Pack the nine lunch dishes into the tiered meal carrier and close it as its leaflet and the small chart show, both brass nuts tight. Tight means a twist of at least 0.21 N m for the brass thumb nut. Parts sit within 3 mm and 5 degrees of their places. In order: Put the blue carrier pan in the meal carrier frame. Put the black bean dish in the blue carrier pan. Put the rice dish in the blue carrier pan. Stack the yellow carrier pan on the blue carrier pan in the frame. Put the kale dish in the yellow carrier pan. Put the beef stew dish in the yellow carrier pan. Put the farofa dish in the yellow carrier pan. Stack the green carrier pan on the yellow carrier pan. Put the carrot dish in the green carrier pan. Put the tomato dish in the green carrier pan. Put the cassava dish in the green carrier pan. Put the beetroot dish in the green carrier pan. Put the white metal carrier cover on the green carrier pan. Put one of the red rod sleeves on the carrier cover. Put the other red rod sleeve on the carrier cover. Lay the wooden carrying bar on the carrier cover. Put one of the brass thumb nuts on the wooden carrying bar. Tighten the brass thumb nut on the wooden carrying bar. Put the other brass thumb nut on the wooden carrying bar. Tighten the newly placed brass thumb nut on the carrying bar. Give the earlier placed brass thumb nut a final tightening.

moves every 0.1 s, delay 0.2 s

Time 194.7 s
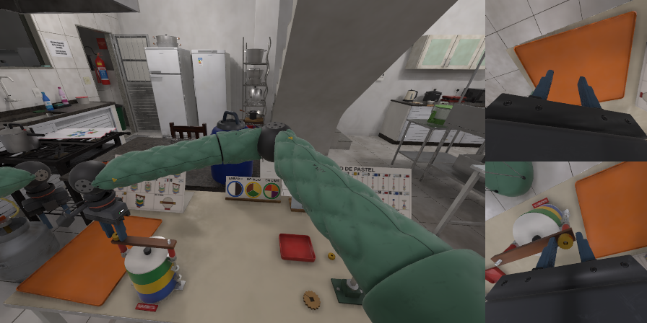C528 R406625349500600500400500503037e530553371 L328641379500600500558500581048e317562254

R502499499500446500500
R501498499500447500500
R501498499500446500500
R501499499500449500500e495506499
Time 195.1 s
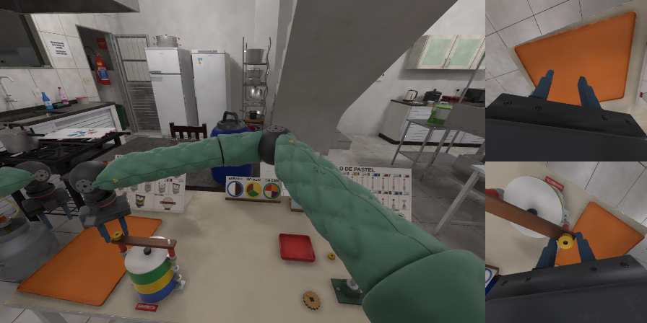C528 R406625349500600499430500428037e530556371 L328641379500600500558500581048e317562254

R501499499500454500500
R501498499501463500463
R502498499500480500500
hold
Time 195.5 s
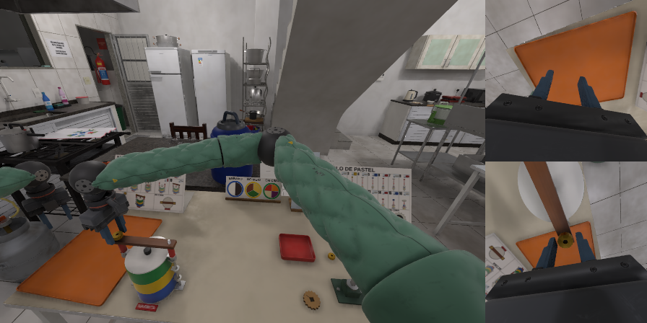C528 R406625349500600500485500401037e530557371 L328641379500600500558500581048e317562254

hold
R502499499500504501500
R502499499500517500500
R502499499500532500500
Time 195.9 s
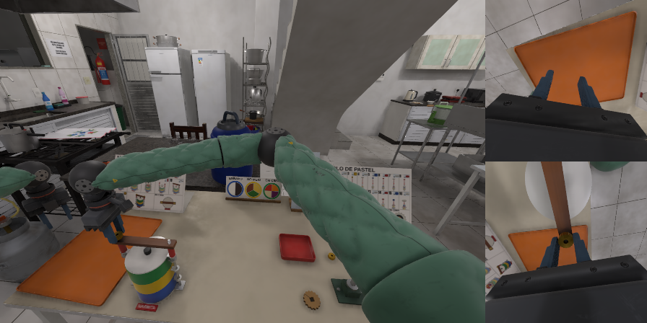C528 R406625349500600500496500400027e531557371 L328641379500600500558500581048e317562254

R502499499500545500500
R502499499500552500500
R502499498500554500500e492500498
R501499498500554500500
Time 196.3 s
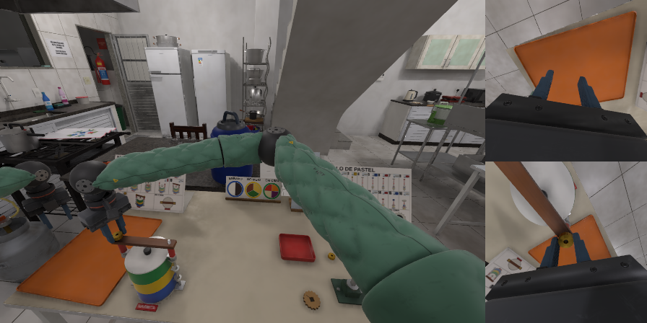C528 R406625349500600500446500416027e531557371 L328641379500600500558500581048e317562254

R501499498500555500500
R501499498500554500500
R501499498500555500500e493498498
R501499498500554500500
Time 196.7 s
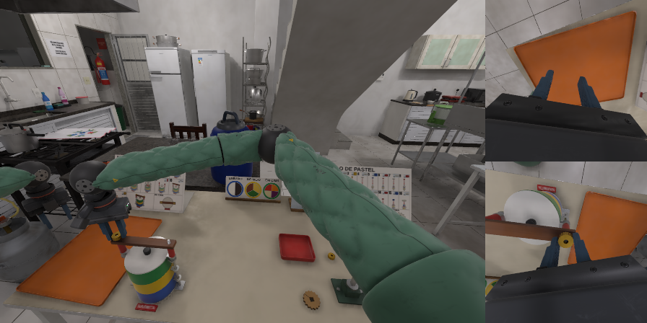C528 R406625349500600500401500483027e530555371 L328641379500600500558500581048e317562254

R500499498500555500500
R500499498499555500500
R500499498499555500500e493499498
R499499498500554500500
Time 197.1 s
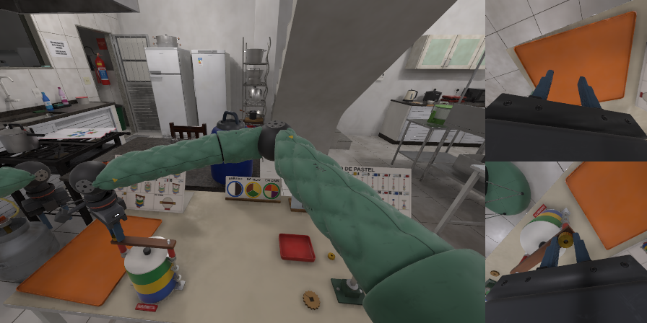C528 R406625349500600500421500562027e530552371 L328641379500600500558500581048e317562254

R499499498500555500500
R499499499500556501500
R499499499501556501500
R499499499501555501500
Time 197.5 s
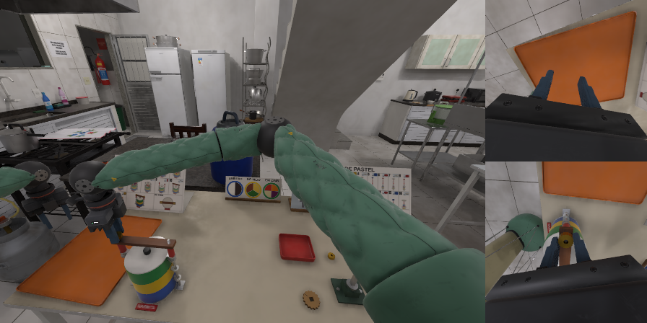C528 R406625349501600499492501600027e529549370 L328641379500600500558500581048e316562254

R499499499500555500500e493493497
R499499500500554500500
R499499500501555500500
R500499500501554500500
